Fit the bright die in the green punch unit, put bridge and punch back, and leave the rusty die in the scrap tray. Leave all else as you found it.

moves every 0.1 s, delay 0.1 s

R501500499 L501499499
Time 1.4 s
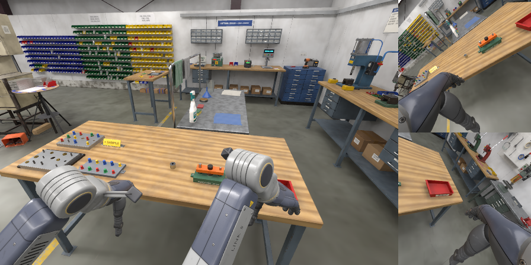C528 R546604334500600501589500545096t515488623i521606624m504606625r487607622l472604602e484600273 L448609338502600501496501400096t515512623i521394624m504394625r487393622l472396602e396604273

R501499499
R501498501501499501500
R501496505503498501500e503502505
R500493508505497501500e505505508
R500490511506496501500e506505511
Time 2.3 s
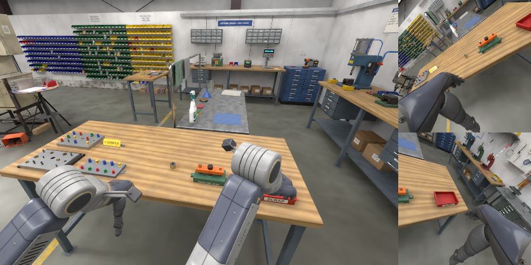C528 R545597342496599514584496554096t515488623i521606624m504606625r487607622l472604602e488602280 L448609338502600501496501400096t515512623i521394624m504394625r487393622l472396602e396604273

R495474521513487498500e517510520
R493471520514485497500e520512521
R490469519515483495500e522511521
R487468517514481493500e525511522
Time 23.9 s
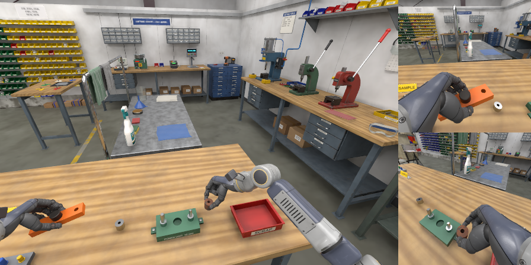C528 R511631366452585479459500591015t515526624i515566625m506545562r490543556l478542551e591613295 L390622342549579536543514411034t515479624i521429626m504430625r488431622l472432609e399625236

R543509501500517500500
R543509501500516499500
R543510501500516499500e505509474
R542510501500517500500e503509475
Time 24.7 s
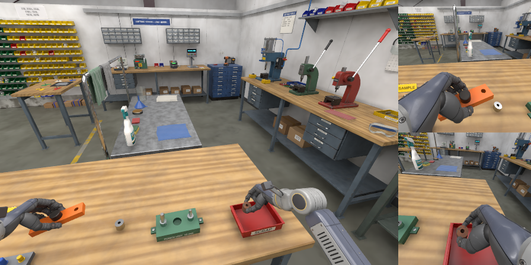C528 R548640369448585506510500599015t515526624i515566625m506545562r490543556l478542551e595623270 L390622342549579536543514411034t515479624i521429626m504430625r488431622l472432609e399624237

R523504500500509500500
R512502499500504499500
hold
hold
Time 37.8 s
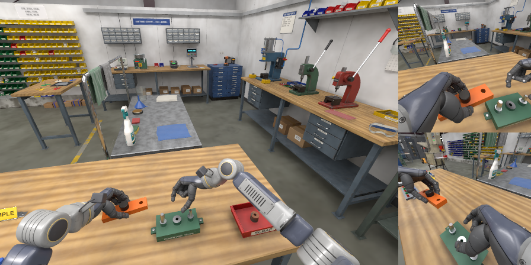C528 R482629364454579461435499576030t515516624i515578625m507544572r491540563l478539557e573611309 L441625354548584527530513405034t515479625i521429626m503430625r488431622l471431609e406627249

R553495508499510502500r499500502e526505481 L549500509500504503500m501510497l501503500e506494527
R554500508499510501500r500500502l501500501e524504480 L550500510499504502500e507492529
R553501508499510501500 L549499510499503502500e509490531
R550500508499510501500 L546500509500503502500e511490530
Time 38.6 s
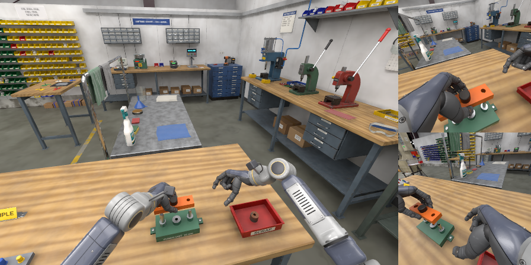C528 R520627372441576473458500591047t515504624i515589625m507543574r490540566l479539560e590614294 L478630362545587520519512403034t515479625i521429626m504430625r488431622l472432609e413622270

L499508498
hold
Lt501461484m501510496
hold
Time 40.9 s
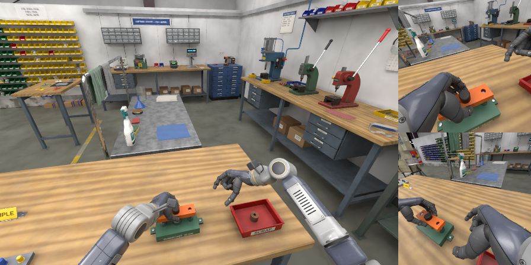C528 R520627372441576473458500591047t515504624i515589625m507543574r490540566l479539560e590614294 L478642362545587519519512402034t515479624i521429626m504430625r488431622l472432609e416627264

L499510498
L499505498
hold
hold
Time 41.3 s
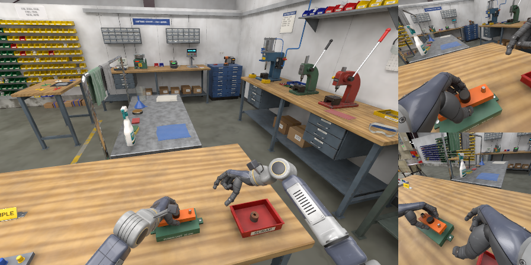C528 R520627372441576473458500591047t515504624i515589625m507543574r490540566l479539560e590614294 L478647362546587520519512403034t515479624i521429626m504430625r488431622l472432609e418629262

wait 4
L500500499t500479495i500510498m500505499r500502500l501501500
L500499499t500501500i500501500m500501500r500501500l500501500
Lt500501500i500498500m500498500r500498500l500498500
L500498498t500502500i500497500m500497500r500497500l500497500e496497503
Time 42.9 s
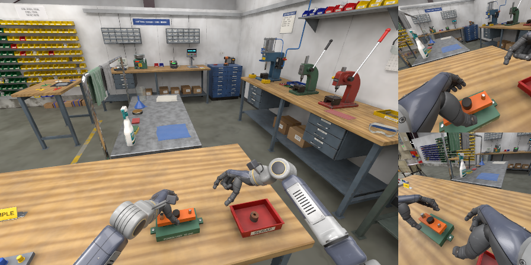C528 R520627372441576473458500591047t515504624i515589625m507543574r490540566l479539560e590614294 L477636362546587520519512403076t515499625i521408626m504408625r488408621l472407608e415625266

L472473491501500497500e484496493
L461487487501500496500e483503478
L455494486502500495500e487507470
L455496485502500494500e491508469
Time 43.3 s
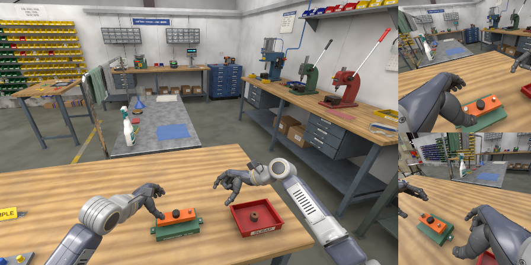C528 R520627372441576473458500591047t515504624i515589625m507543574r490540566l479539560e590614294 L464626358550584521520513403076t515498625i521408626m504408625r488408621l472406608e409624263

L456496485502500494500e493507472
R500499499 L458497487501500495500e494505476
L467497490501500497500e496502483
L477498493501500498500e497501489
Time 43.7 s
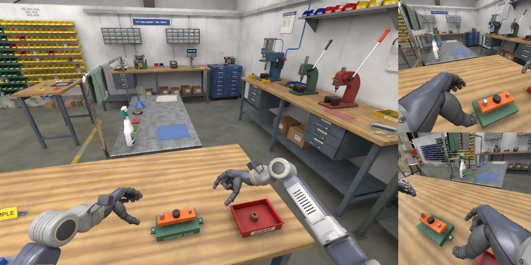C528 R520627372441576473458500591047t515504624i515589625m507543574r490540566l479539560e590614294 L445624353556579524521514403075t515498625i521408626m504408626r488408621l472406608e407628250

L488499495
hold
hold
hold
hold
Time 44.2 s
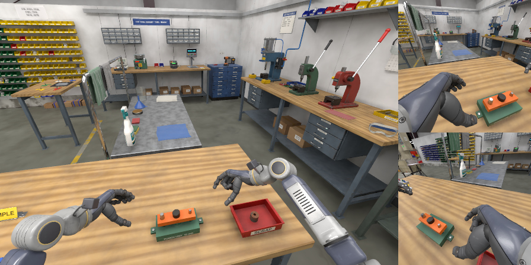C528 R520627372441576473458500591047t515504624i515589625m507543574r490540566l479539560e590614294 L441624351558578524521514403075t515498625i521408626m504408626r488408621l472406608e406628246

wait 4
L501500500
hold
L500500499
hold
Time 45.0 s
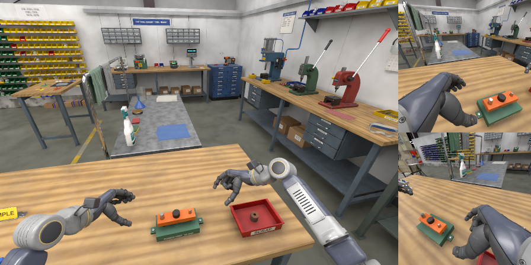C528 R520627372441576473458500591047t515504624i515589625m507543574r490540566l479539560e590614294 L441624352557578524521514403075t515498625i521408626m504408626r488408621l472406608e406628247

hold
hold
hold
hold
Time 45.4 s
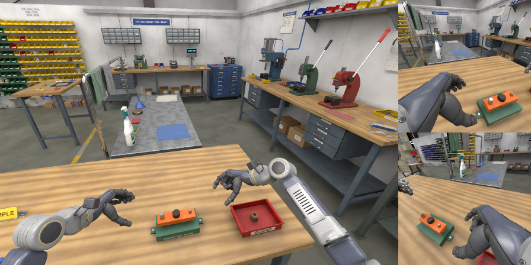C528 R520627372441576473458500591047t515504624i515589625m507543574r490540566l479539560e590614294 L441624352557578524521514403075t515498625i521408626m504408625r488408621l472406608e406628247

hold
hold
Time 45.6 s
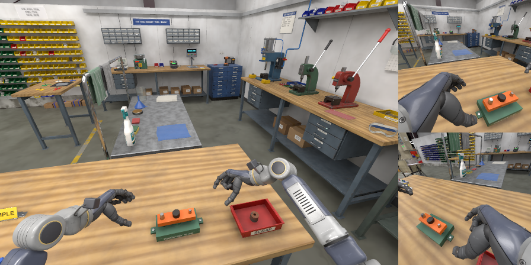C528 R520627372441576473458500591047t515504624i515589625m507543574r490540566l479539560e590614294 L441624352557578524521514403075t515498625i521408626m504408626r488408621l472406608e406628247

hold
hold
hold
hold
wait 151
done
